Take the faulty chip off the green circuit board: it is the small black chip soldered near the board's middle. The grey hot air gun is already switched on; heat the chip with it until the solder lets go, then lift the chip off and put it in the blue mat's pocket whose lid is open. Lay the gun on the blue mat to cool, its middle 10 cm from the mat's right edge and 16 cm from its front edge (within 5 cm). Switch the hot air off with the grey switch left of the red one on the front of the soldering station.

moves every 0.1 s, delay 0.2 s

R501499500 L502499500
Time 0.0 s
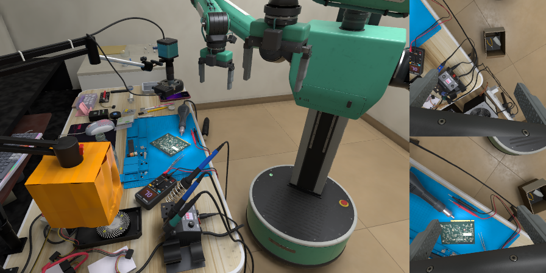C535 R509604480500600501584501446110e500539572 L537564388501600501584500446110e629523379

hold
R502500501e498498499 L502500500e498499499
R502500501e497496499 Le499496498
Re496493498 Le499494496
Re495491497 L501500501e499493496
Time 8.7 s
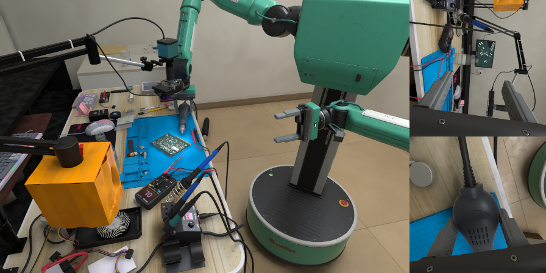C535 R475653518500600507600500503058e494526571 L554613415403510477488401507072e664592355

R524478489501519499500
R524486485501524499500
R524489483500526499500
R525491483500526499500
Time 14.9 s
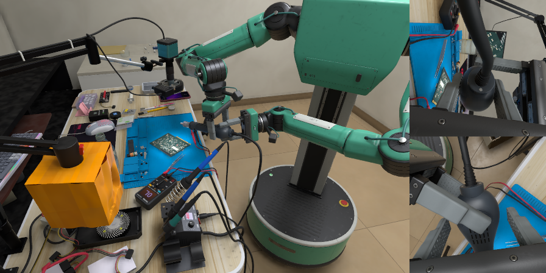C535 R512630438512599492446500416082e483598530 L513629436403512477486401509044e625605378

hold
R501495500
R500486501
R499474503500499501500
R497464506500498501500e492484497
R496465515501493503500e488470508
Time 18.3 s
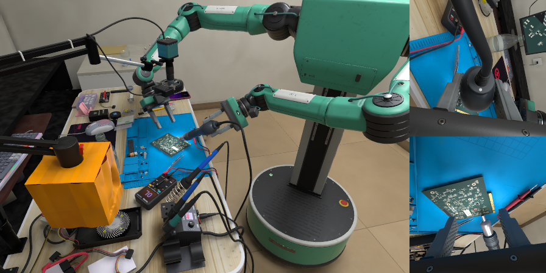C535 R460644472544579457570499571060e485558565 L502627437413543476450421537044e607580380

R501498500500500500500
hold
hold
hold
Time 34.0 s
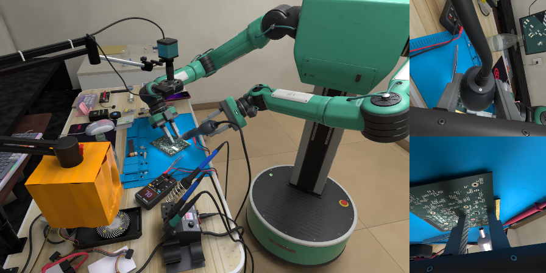C535 R470657462546579459568500574028e503611559 L500627437413543476450421537044e607580381

hold
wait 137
L498496501497503499500
L494494503495505499500
L491492504493506498500
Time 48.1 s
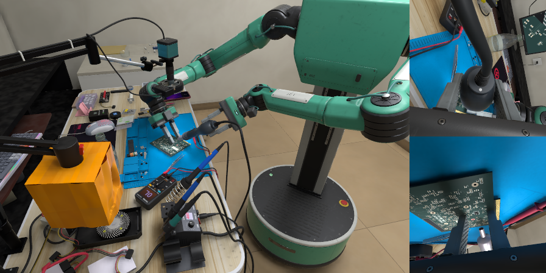C535 R470657462546579459568500574028e503611559 L500627437413543476450421537044e607580381

L490492504492507498500
L490491503492508497500
L490491504492508497500
L492492503493506498500
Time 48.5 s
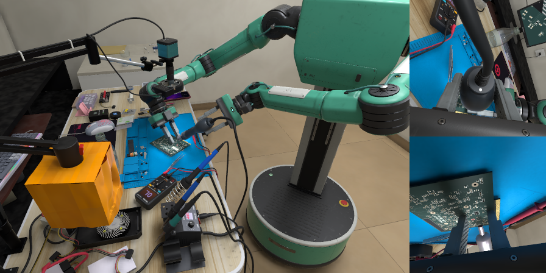C535 R470657462546579459568500574028e503611559 L497624438413544479451427548044e604575382

L494493503495505499500
hold
L500497500499501500500
hold
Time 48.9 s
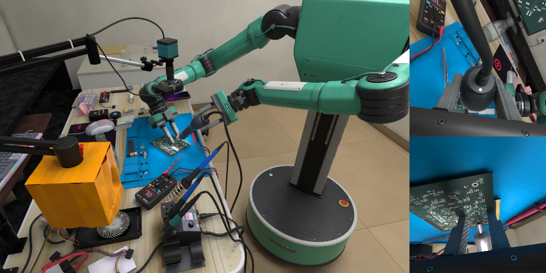C535 R470657462546579459568500574028e503611559 L493622440413545483454433559044e601569384

hold
hold
hold
hold
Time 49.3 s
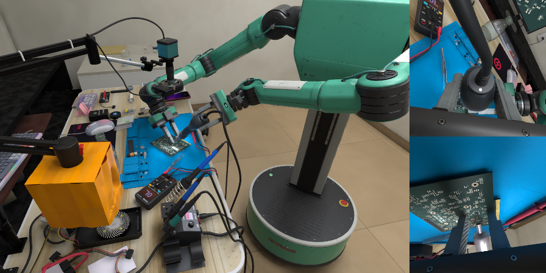C535 R470657462546579459568500574028e503611559 L492622439413545483454434559044e601568384

hold
hold
hold
hold
hold
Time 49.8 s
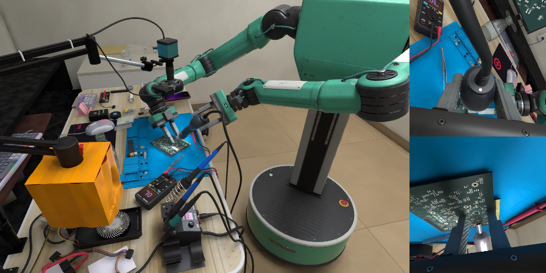C535 R470657462546579459568500574028e503611559 L492622440413545483454434559044e601568384

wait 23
L504494498
L507490496
L507491496
L504495498
L502497499
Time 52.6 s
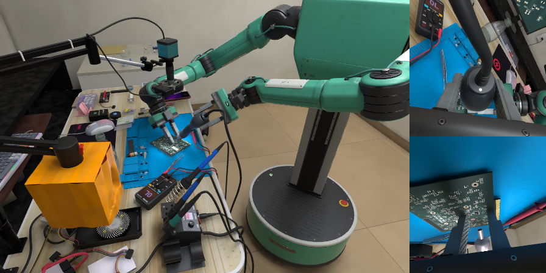C535 R470657462546579459568500574028e503611559 L494619438413545483454434559044e602567382

hold
R501499501500500500472
hold
hold
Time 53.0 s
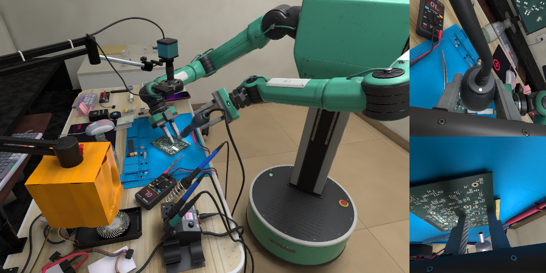C535 R470657462546579459568500574024e503611559 L494619438413545483454434559044e603566381

R501499500
L502498500
R500495501 L505493497
R499491502 L508488494e504490494
